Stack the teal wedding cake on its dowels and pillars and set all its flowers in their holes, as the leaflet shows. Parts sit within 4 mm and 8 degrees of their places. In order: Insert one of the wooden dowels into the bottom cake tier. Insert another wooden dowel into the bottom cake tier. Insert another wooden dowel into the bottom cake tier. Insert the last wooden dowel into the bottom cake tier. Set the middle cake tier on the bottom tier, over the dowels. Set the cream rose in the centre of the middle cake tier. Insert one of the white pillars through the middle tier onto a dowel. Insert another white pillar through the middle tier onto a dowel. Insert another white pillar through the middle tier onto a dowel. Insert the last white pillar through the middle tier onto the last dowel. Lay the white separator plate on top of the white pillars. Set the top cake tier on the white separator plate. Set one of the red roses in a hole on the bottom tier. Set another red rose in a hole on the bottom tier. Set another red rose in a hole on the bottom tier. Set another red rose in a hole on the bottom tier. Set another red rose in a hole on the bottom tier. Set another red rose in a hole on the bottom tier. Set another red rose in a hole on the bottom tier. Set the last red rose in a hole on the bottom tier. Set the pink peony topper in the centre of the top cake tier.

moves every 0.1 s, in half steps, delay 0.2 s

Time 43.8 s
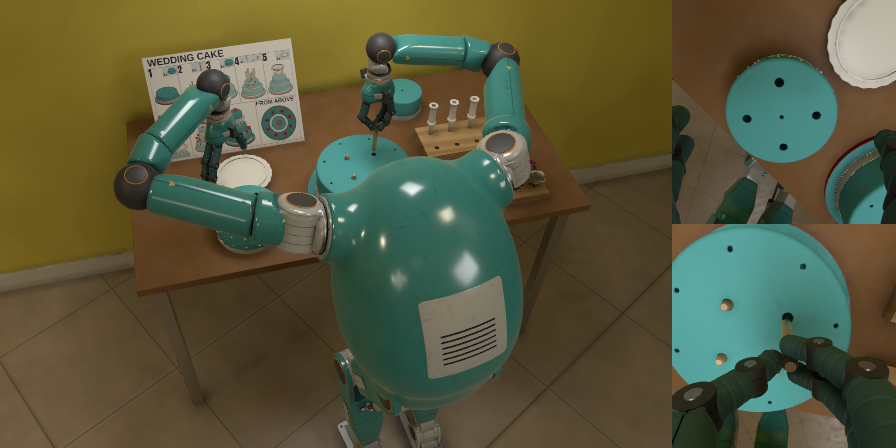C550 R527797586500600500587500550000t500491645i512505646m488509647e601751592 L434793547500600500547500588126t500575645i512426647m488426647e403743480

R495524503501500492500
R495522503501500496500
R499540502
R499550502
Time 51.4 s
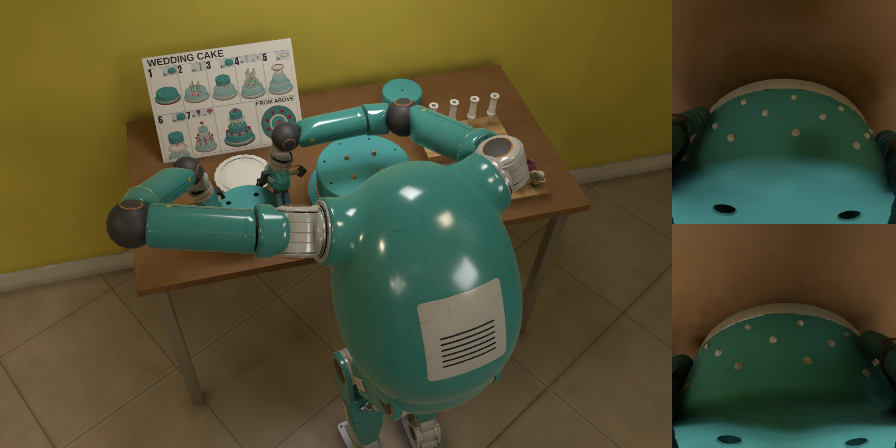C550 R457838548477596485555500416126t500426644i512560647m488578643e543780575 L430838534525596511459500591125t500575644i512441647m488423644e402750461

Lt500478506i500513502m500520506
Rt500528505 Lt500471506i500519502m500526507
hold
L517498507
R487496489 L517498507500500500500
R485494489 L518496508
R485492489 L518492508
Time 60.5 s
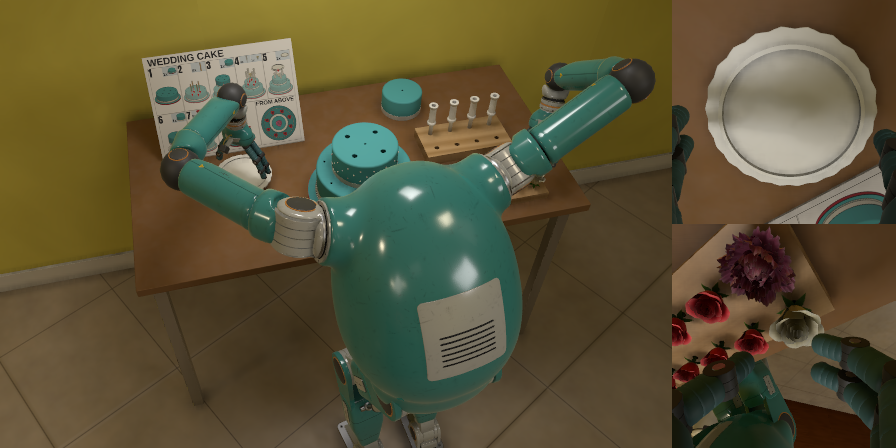C550 R636822575487590459596501471039t500471644i512527646m488526646e658726540 L436833587500600500410500544126t500575646i512425647m488425647e415767515

hold
hold
R499508497
R500520494
R499534491
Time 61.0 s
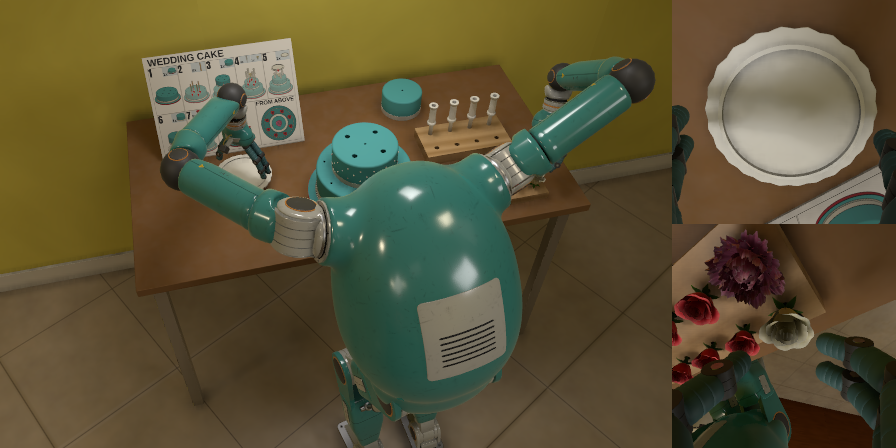C550 R637823575487590458596501472047t500467646i512531647m488531647e658726540 L436833587500600500410500544126t500575646i512425647m488425647e415767515

R498542493501498498500t500505500i500495500m500495500
R499538496
R501526498500500500500t500506500i500494500m500495500
R502512501t500506500i500494500m500495500
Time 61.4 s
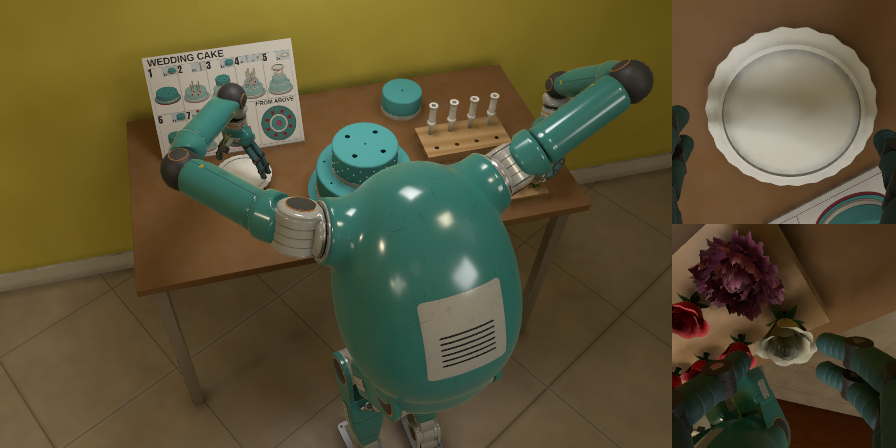C550 R637829574488590458596500472045t500468646i512530647m488530647e659729542 L436833587500600500410500544126t500575646i512425647m488425647e415767515

R500504500t500501500i500499500m500495500
Rt500504499i500497499m500497499
Rt500507497i500495498m500495498
Rt500511497i500493498m500494498
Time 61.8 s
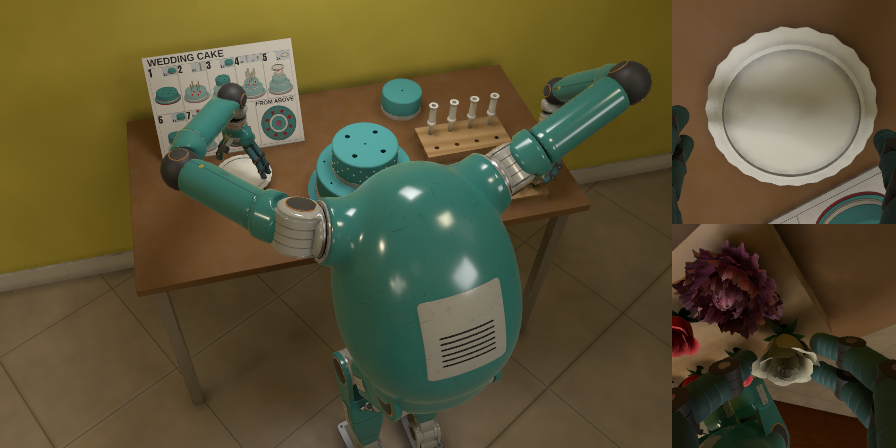C550 R637833574488590458596500472037t500472646i512526647m488526647e659730544 L436833587500600500410500544126t500575646i512425647m488425647e415767515

Rt500510497
R500496500i500493498m500493498
R500484500
R498466499
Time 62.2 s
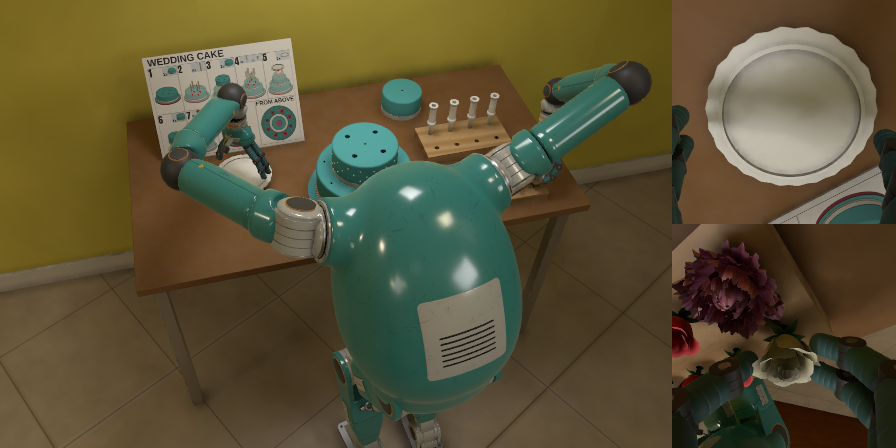C550 R637833574488590458596500472036t500473645i512526647m488526646e659730544 L436833587500600500410500544126t500575646i512425647m488425647e415767515

R489436494497498501500
R476412490493496502500
R449410481486492504500
R423420471479490506500e503502497
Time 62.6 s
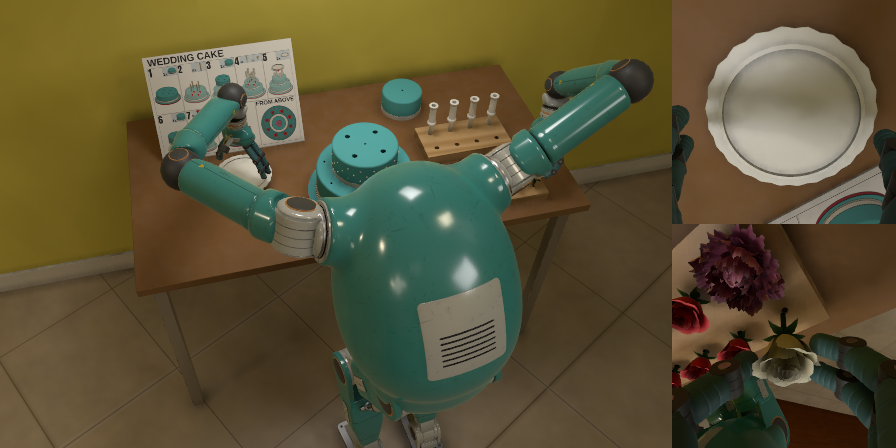C550 R636825573488590457596500473036t500473645i512526646m488526646e658726541 L436833587500600500410500544126t500575646i512425647m488425647e415767515

R404436467475486507500
R391450467473484506500
R383460471475486505500
R379466478480486504500
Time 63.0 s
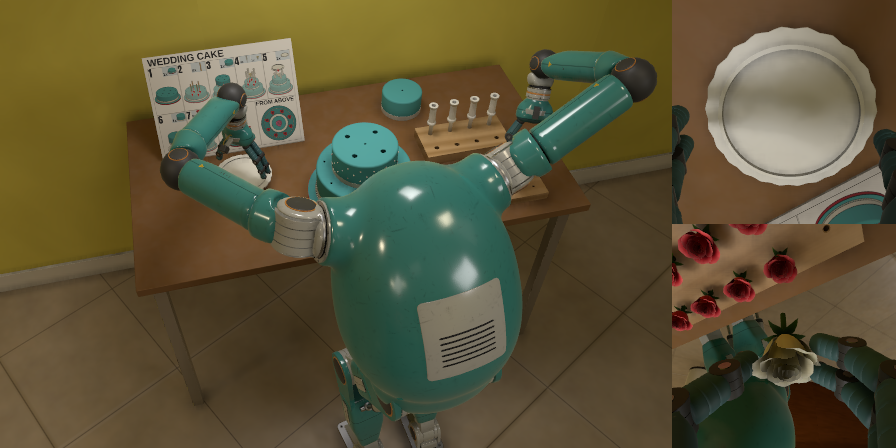C550 R621807567489583445598500481036t500473645i512526646m488526646e658725540 L436833587500600500410500544126t500575646i512425647m488425647e415767515

R375468489486488504500
R376466500492490504500
R377466511499494502500e443588599
R379466517506498502500e422570597 Le500494500
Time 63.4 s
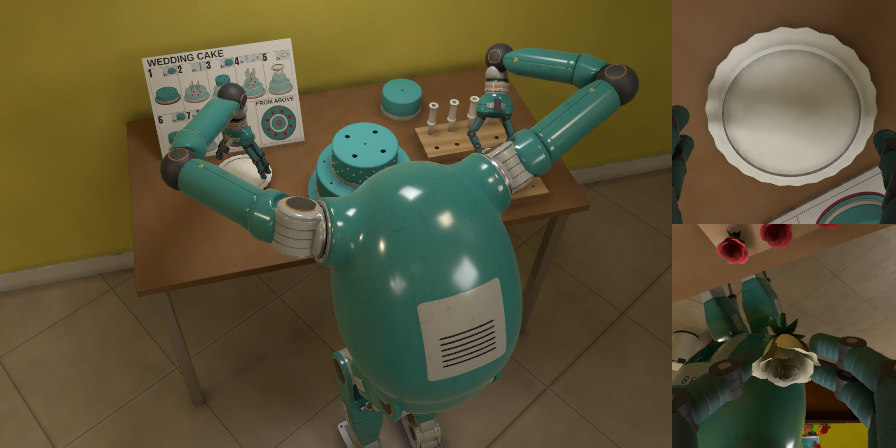C550 R596799563495575434600499492036t500473645i512526646m488526646e657742556 L436833587500600500410500544126t500575646i512425647m488425647e415767515

R379466522513500500500e406550589
R381466524516504501500
R381468524519508500500
R381468523519512500500
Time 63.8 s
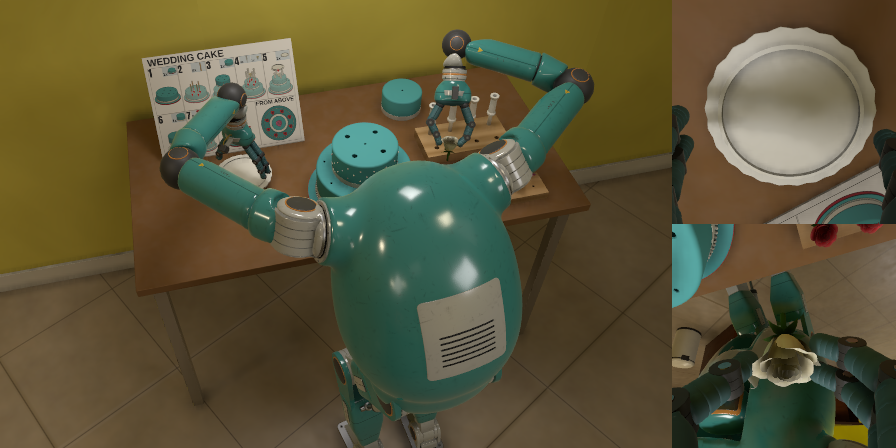C550 R570791566498578438600500496036t500473645i512526646m488526646e641758577 L436833587500600500410500544126t500575646i512425647m488425647e415765515

R380474520519510500500
R378482519517506499500
R384494519513498500500e388478527
R399504520508492501500e403470515
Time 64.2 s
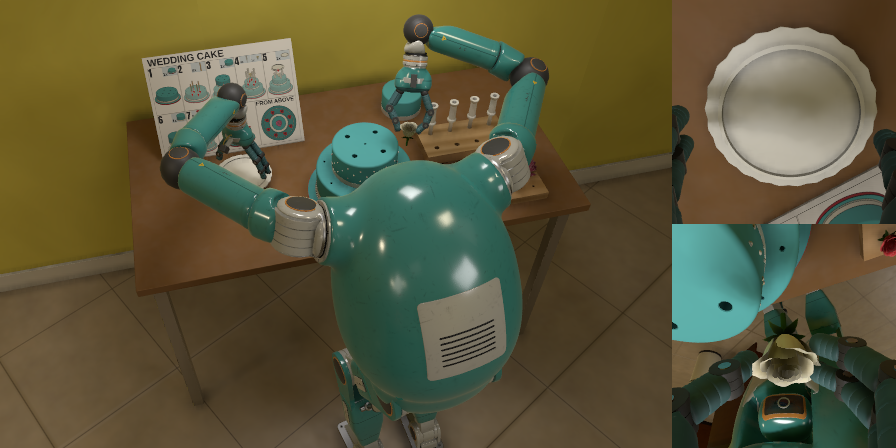C550 R544785571496587450600500490036t500473645i512526646m488526646e617759590 L436833587500600500410500544126t500575646i512425647m488425647e416766515

R432508516504490501500
R463508511501492503500
R483508507501494503500
R490502505e494492500
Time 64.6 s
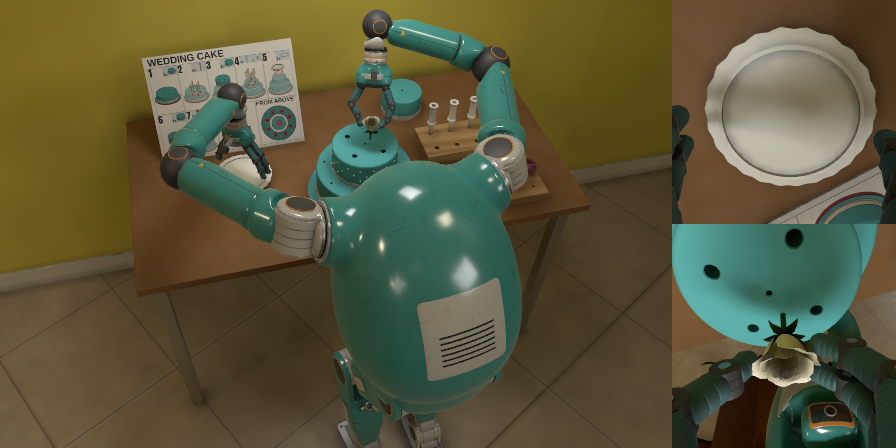C550 R522784575498590456600499495036t500473645i512526646m488526646e595755593 L436833587500600500410500544126t500575646i512425647m488425647e415766515

Re498486499
hold
hold
hold
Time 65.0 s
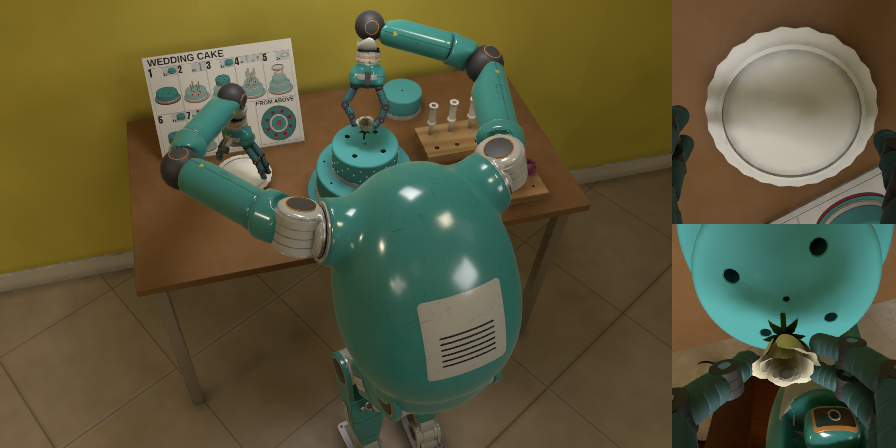C550 R520785576499590456600500498036t500473645i512526646m488526646e592754594 L436833587500600500410500544126t500575646i512425647m488425647e415766515

R503514505499500496500
R504526508500500494500
R503534505499500496500
R502536501
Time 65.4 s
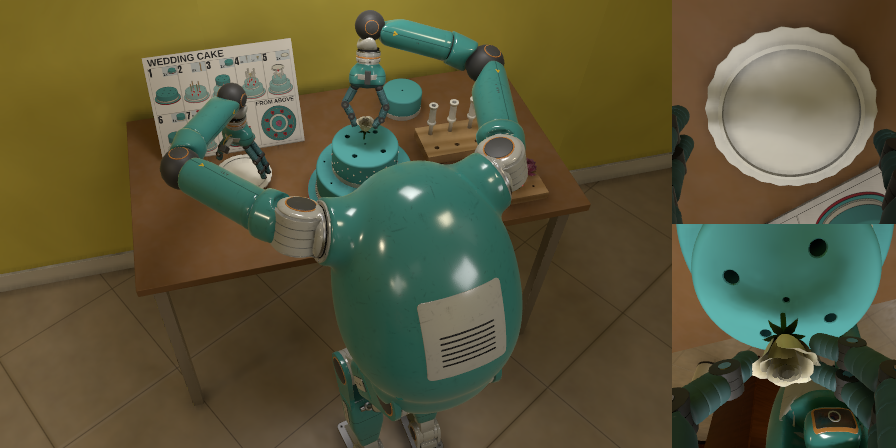C550 R520786576500590456600499498036t500473645i512526646m488526646e592754594 L436833587500600500410500544126t500575646i512425647m488425647e415766515

R501532498
R500526500
R500516500
hold
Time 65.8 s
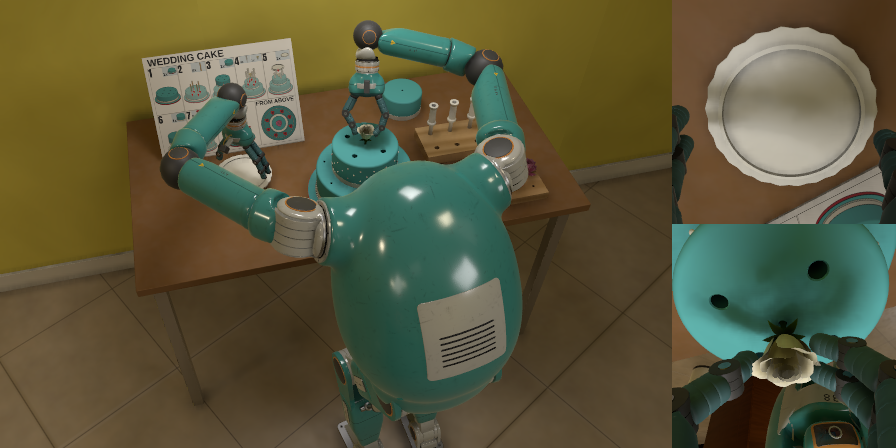C550 R520794577502590456600497498036t500473645i512526646m488526646e593758594 L436833587500600500410500544126t500575646i512425647m488425647e415766515

hold
R502500501t500507498i500495499m500495499
R501500503t500502500i500498500m500498500
Rt500499500i500501500m500501500
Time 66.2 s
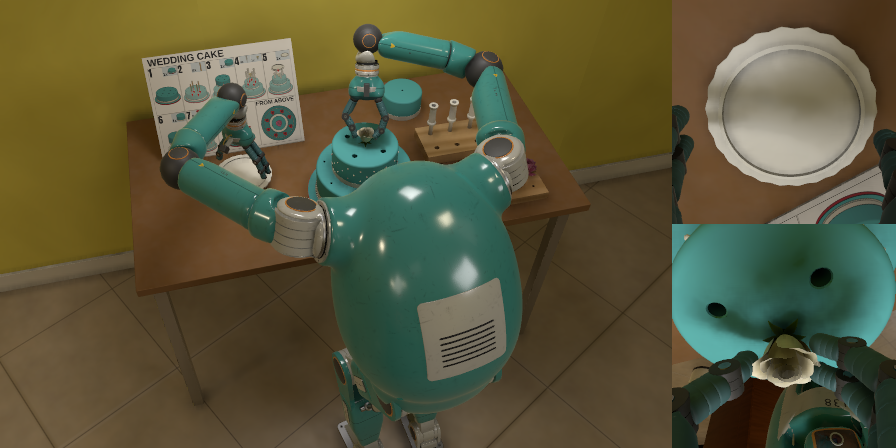C550 R520795577501590456600497498036t500473645i512526646m488526646e593759594 L436833587500600500410500544126t500575646i512425647m488425647e415766515

R500498500t500498500i500502500m500502500
Rt500497500i500504500m500504500
R499496502t500497500i500504500m500504500
R501488504
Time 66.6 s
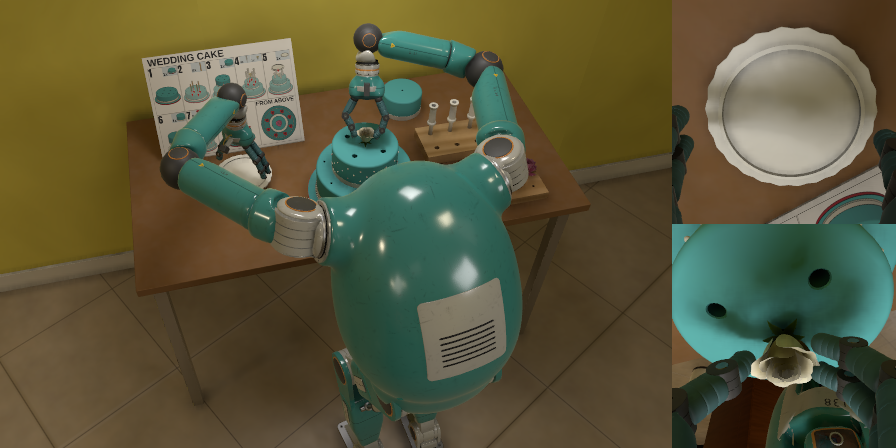C550 R520795577502590456600497498040t500471646i512527647m488527646e593759594 L436833587500600500410500544126t500575646i512425647m488425647e415766515

R503478511t500498500
R517472526504506499500i500501500m500501500
R532470544509514499500t500505500i500496500m500496500
R556480562515526499500i500495500m500495500
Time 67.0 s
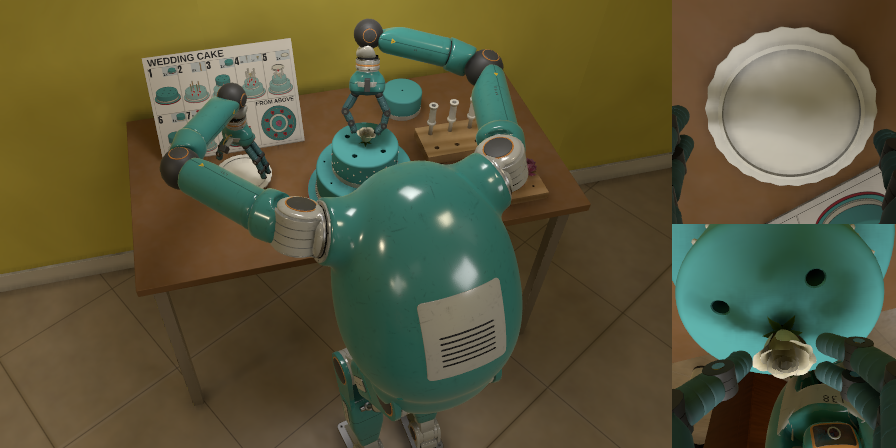C550 R521792579501590456600497497046t500468646i512531647m488531646e593758594 L436833587500600500410500544126t500575646i512425647m488425647e415766515

R575494575520534498500t500505500i500495500
R584510578522536497500t500504500i500495500m500495500
R585520576523536495500t500504499i500497499m500498499
R584534571521536492500t500502500i500498500m500498500
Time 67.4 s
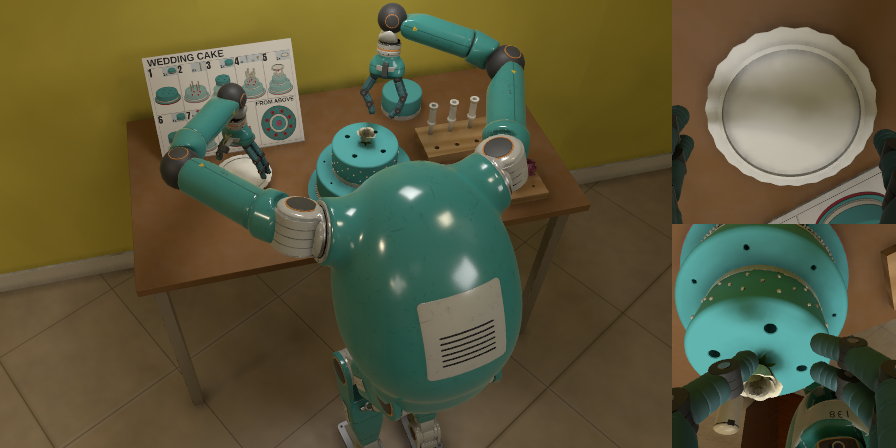C550 R534789593494595468597498476036t500473646i512526647m488526646e605753592 L436833587500600500410500544126t500575646i512425647m488425647e415766515

R583544569520536492500t500503500i500498500m500498500
R582546566520536490500t500500501i500499500m500499500
R580544566519536487500t500499500e550492476
R575542562516534488500t500499500e540498479
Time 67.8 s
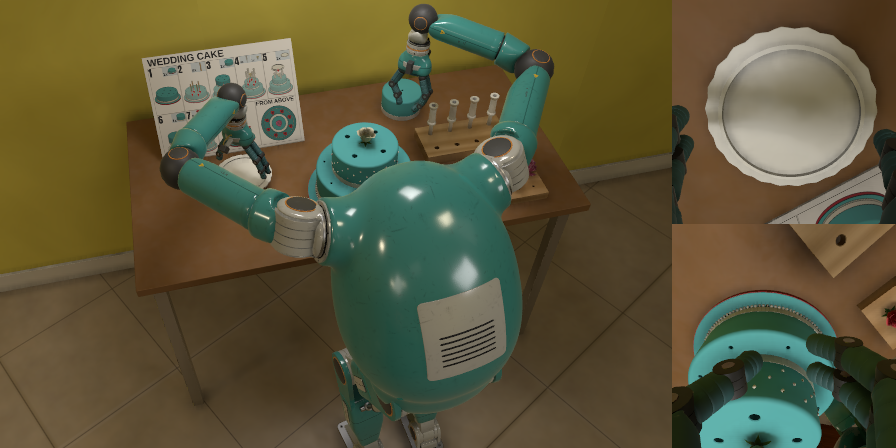C550 R551797609493599485587499451030t500476645i512523646m488524646e621753587 L436833587500600500410500544126t500575646i512425647m488425647e415766515

R566536557516528490500e528502486
R548528541511520491500m500500501
R530516524506512494500
R513510511503506497500
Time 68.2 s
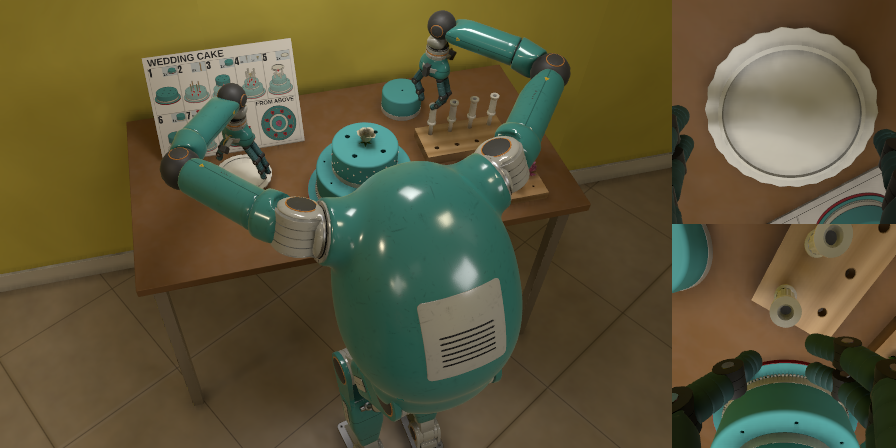C550 R567805623498600498573500432031t500475646i512523646m488523646e630753583 L436833587500600500410500544126t500575646i512425647m488425647e415766515

hold
hold
hold
hold
R502510507
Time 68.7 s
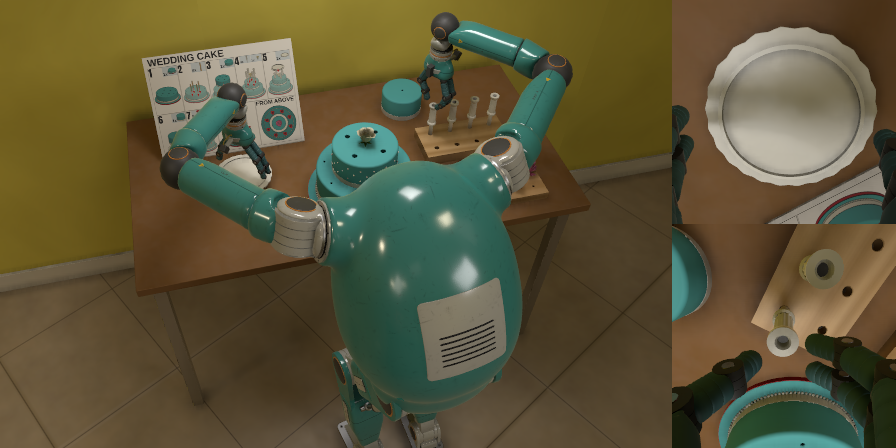C550 R569807625500600500571500429031t500475646i512523646m488523647e632753583 L436833587500600500410500544126t500575646i512425647m488425647e415766515

R505522512t500504500i500497501m500495500
R503530509t500505500i500496501m500494500
R501528503t500505500i500495500m500494500
R500518500t500505500i500494500m500494500
Rt500505500i500494500m500494500
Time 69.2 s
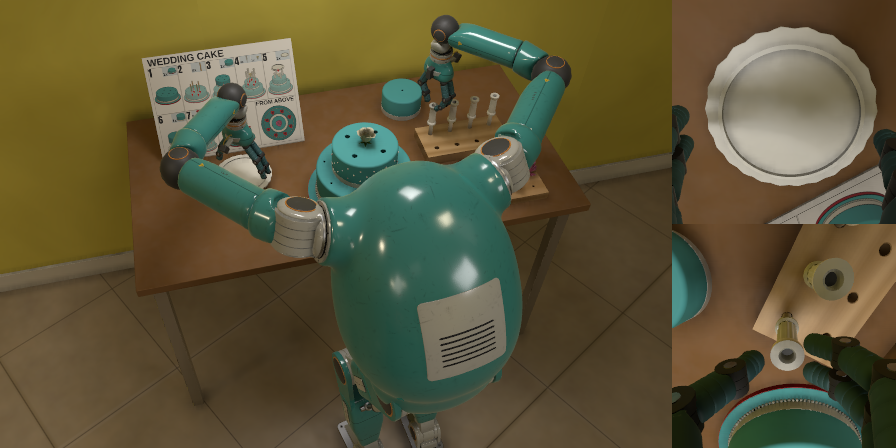C550 R570811626500600500571500429026t500478646i512521647m488520647e631755583 L436833587500600500410500544126t500575646i512425647m488425647e415766515

Rt500503500i500494500m500494500
Rt500502499i500498499m500498499
Rt500506498i500496498m500496498
Rt500510496i500494497m500494497
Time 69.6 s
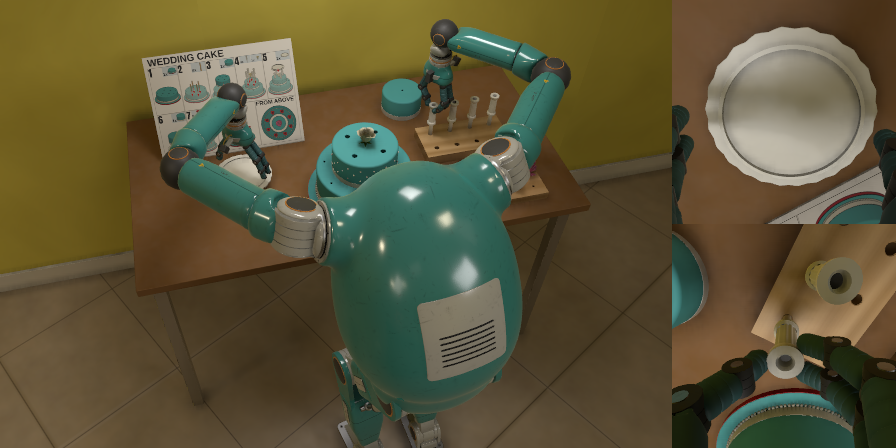C550 R570813626500600500571500429018t500481646i512516648m488515648e631756583 L436833587500600500410500544126t500575646i512425647m488425647e415766515

R502498501t500510496
R500484500t500510496i500493497m500493497
R498466499
R492440491500498500500
R485420481500494500500m500493498
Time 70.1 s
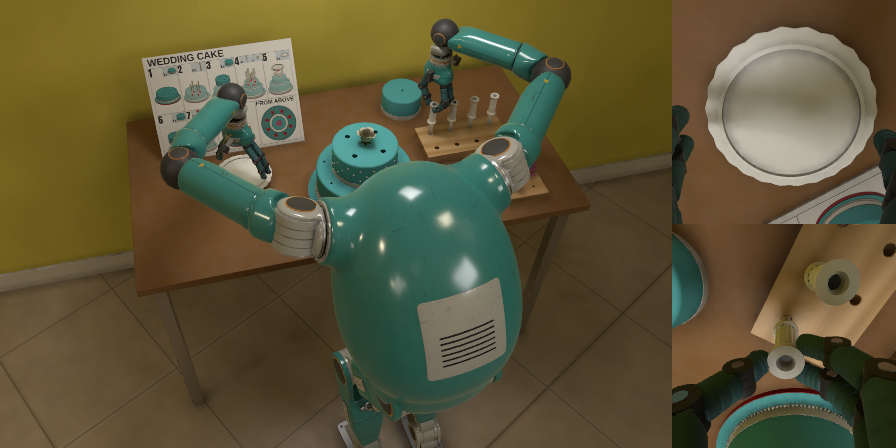C550 R570812626500600500571500429016t500483645i512517647m488515647e631755583 L436833587500600500410500544126t500575646i512425647m488425647e415766515

R467410460500486500500
R451410438499480502500
R442414425499474502500
R440420420498472499500e465464510
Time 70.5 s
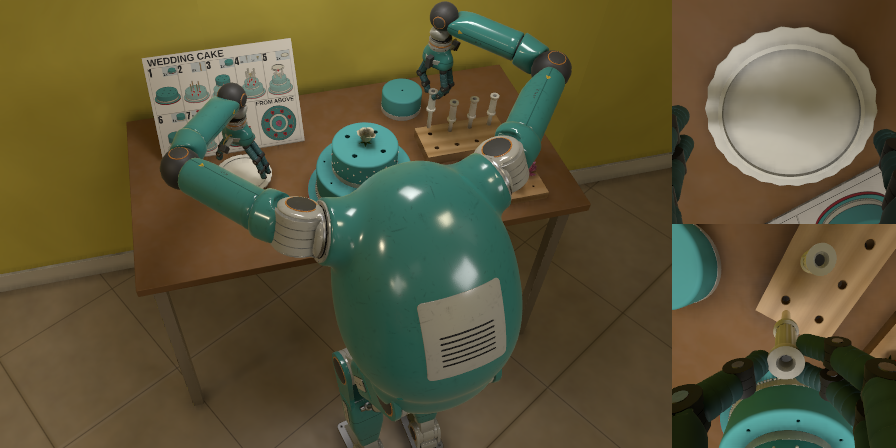C550 R566796622500600500574500433016t500483645i512517646m488515647e630750583 L436833587500600500410500544126t500575646i512425647m488425647e415766515

R439426415499470497500e463460509
R442428412500470500500e461448504
R442432406502468501500e463440498
R443440402500468500500e454446500
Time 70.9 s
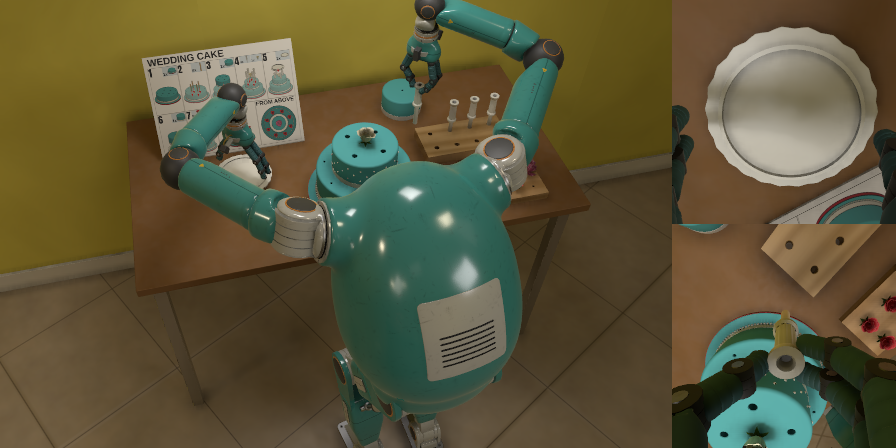C550 R554779605500600501586500450016t500483645i512517646m488515647e623743585 L436833587500600500410500544126t500575646i512425647m488425647e415766515

R438454398500470500500e444458505
R435470397498472499500e439454501
R425484400497474501500e426458501
R416496410496476501500e410474505
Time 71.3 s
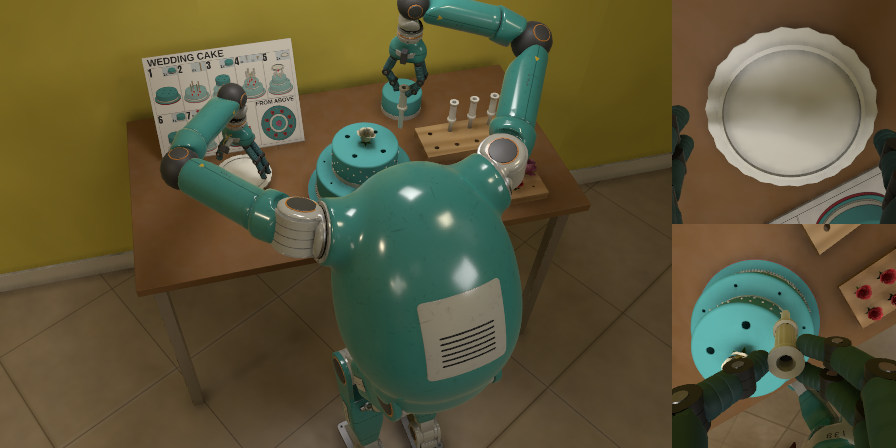C550 R542766584500600502596500471016t500483645i512517646m488515647e613731585 L436833587500600500410500544126t500575646i512425647m488425647e415766515

R407508436496476501500e401488506
R407516463497478501500
R428516487499484502500
R456512500499492502500
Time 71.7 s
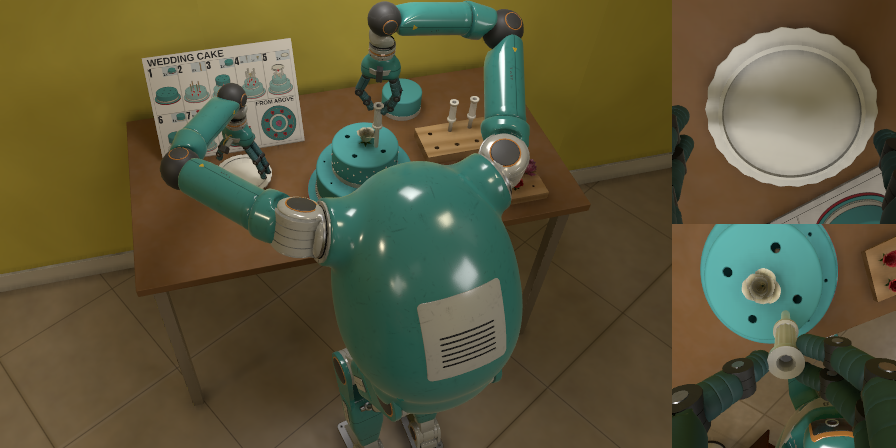C550 R524765565501600501599499489016t500483645i512517646m488515647e594725586 L436833587500600500410500544126t500575646i512425647m488425647e415766515

R480506504
R495502503499498502500
hold
hold
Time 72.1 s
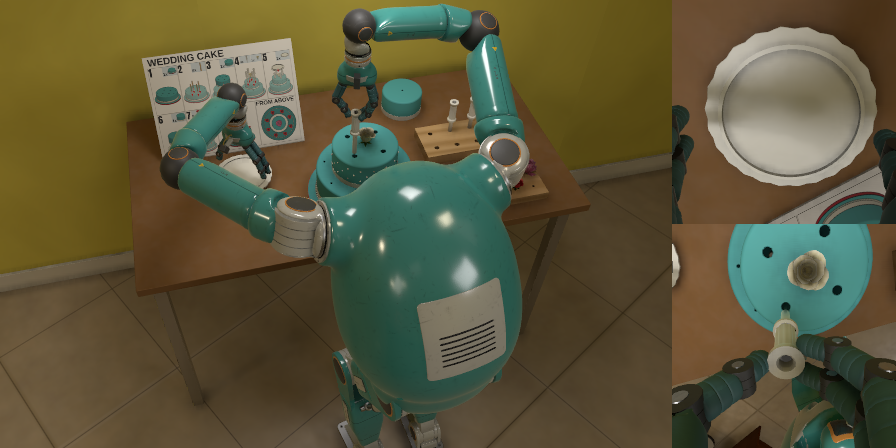C550 R513767563500600500600500497016t500483645i512517646m488515647e583726586 L436833587500600500410500544126t500575646i512425647m488425647e415766515

R501510509498500499500
R502520513
R503528511
R501532504
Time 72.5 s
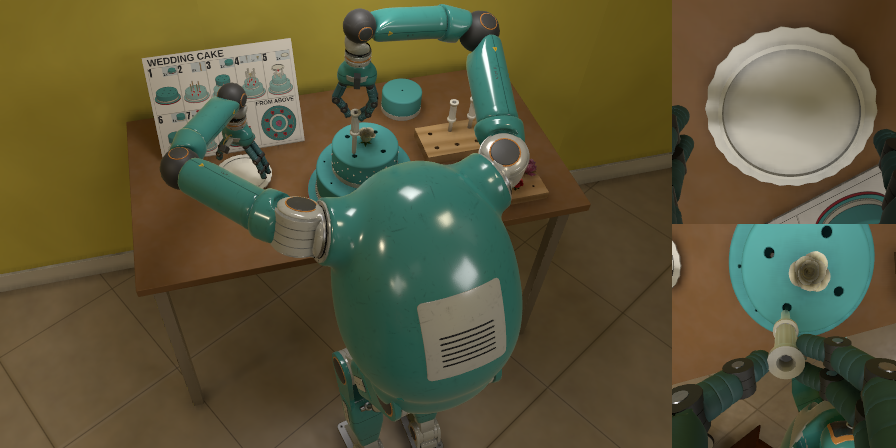C550 R513768564500600500600500498016t500483645i512517646m488515647e584726586 L436833587500600500410500544126t500575646i512425647m488425647e415766515

R500540500
R501548498
R500552500
R499552502
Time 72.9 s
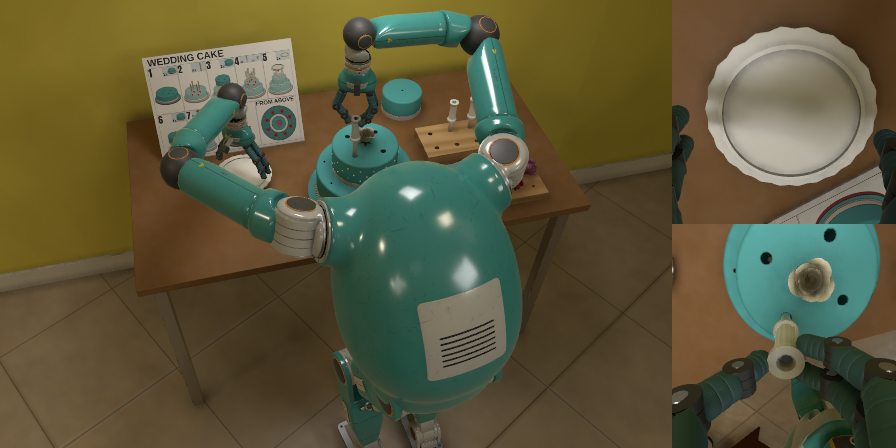C550 R514775566500600499600500498016t500483645i512517646m488515647e584730588 L436833587500600500410500544126t500575646i512425647m488425647e415766515

R499542502
R500532500
R500518500501502498500
hold
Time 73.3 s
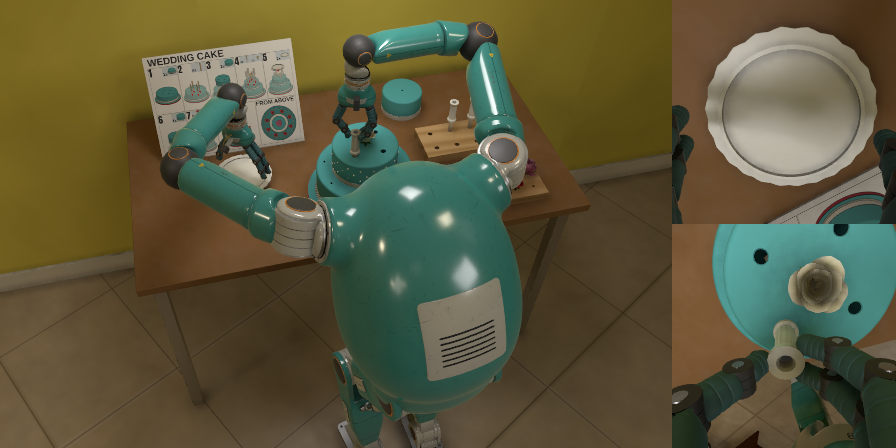C550 R514786566500600499600500498016t500483645i512517646m488515647e585736590 L436833587500600500410500544126t500575646i512425647m488425647e415766515

R501502503500500500500
hold
Rt500507498i500495499m500494498
R501500503t500502499i500498499m500498499
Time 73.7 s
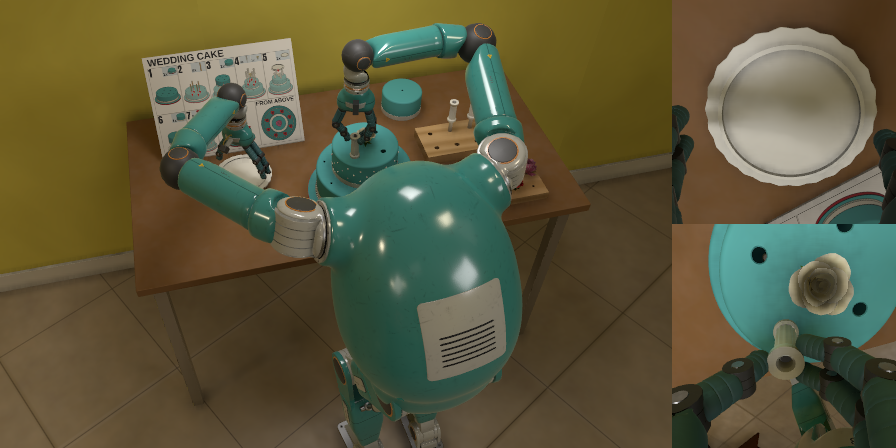C550 R513788565501600499600499498016t500483645i512516646m488515647e584737590 L436833587500600500410500544126t500575646i512425647m488425647e415766515

Rt500499500i500501500m500501500
R501498503t500498500i500502500m500502500
R501496503t500497500i500504500m500504500
R500486500t500496500i500505500m500505500
R501474503t500495500i500505500m500508500
R517468514500508500500t500497500m500506500
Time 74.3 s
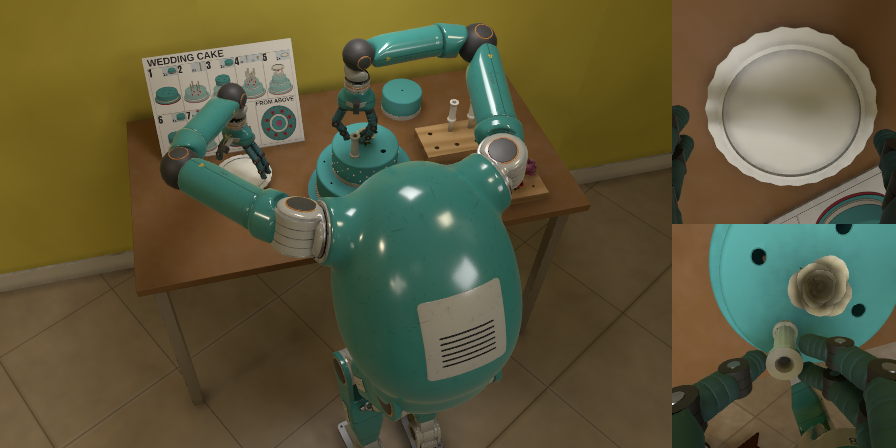C550 R514787566501600499600499498022t500479646i512519646m488518647e585737590 L436833587500600500410500544126t500575646i512425647m488425647e415766515

R536468531500518500500e544480495
R562476554500528500500m500501500
R582484573500538500500
R591496582500544500500
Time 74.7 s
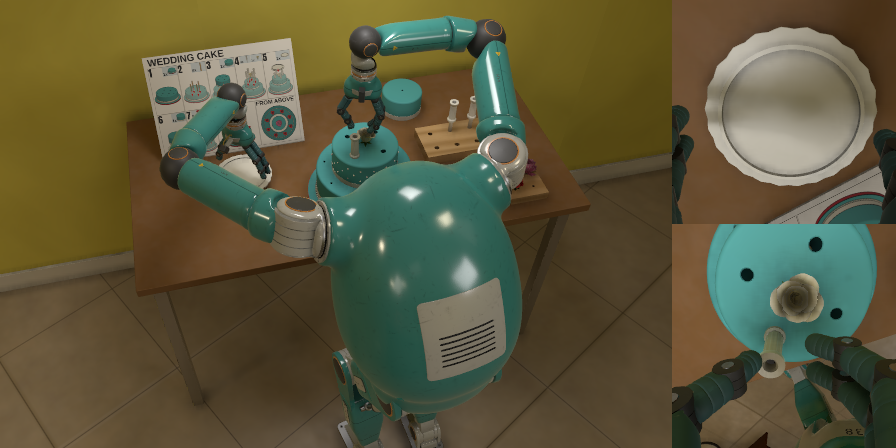C550 R519781570500600499599500489031t500475646i512523646m488524647e589733589 L436833587500600500410500544126t500575646i512425647m488425647e415766515

R593506583501546498500
R591522582501546498500
R589532581501548498500e583514477
R588542579501548498500e576514474
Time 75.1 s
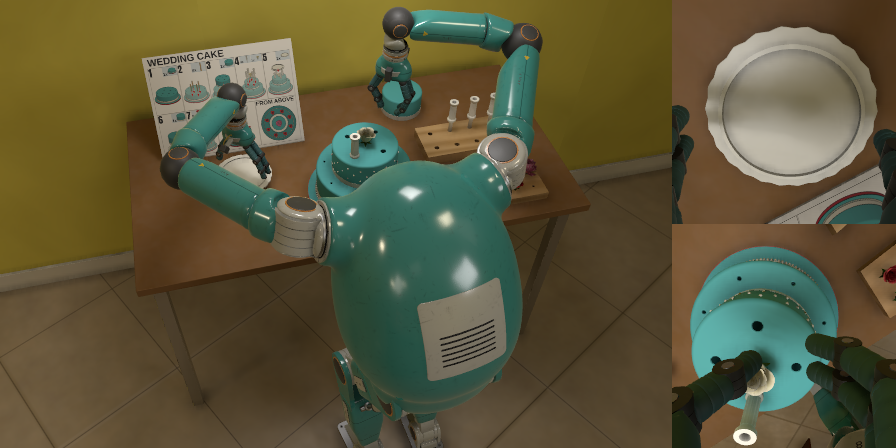C550 R538780588500600499590500457031t500475646i512523646m488524647e610735587 L436833587500600500410500544126t500575646i512425647m488425647e415766515

R585550576503546499500e565516475
R585554574501546498500
R585552576501546498500
R587550576503546499500
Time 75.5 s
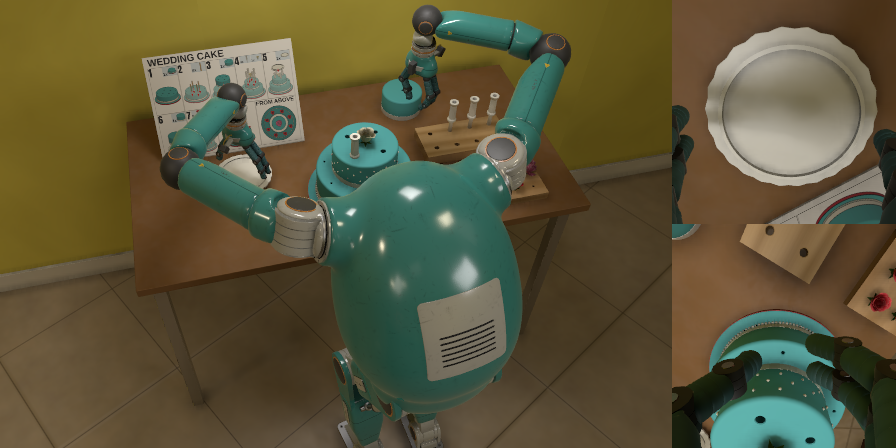C550 R557790605500600499570500428031t500475646i512523646m488524647e627738582 L436833587500600500410500544126t500575646i512425647m488425647e415766515

R587548576502546501500
R582542573502542501500
R573536566501538498500
R552528546501528498500
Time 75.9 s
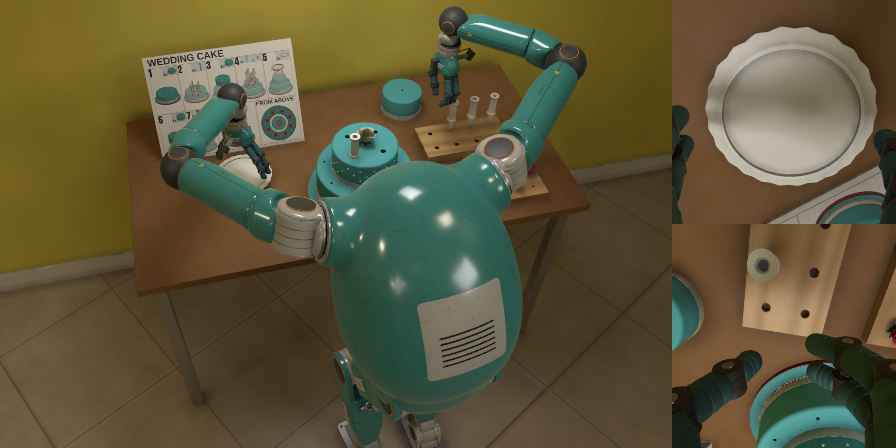C550 R575801621499600499541500409031t500475646i512523646m488524647e636743578 L436833587500600500410500544126t500575646i512425647m488425647e415766515

R533518529503518499500
R517508514
hold
R500500500500500500500
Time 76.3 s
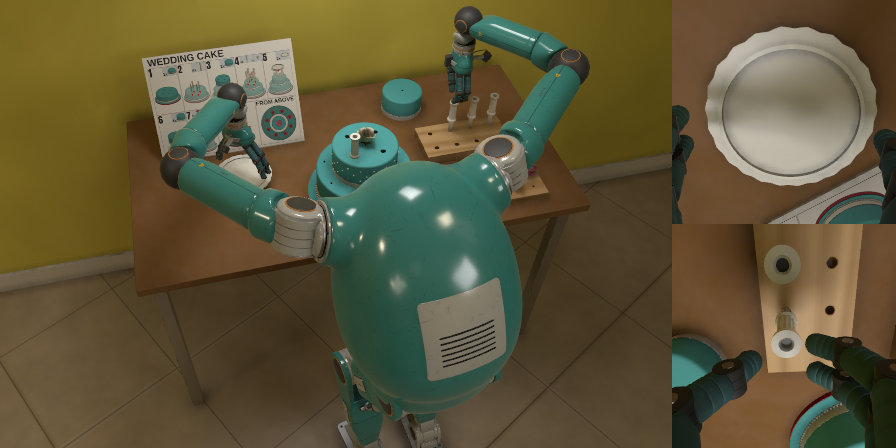C550 R585806630500600500524500403031t500475646i512523646m488524647e638745577 L436833587500600500410500544126t500575646i512425647m488425647e415766515

hold
R498502499
R498512499
R498526499t500505500i500496500m500495500
R500532500i500495500m500494500
